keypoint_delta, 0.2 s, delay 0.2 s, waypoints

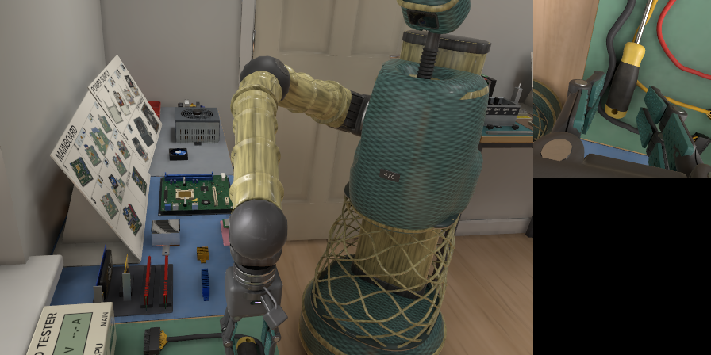R 13 588 542, 0 100 1, -98 0 -20, 52. Base. Camera 638, 3 45 89, 100 -7 0

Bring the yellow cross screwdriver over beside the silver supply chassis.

R499515500497501500505501501 B501500500
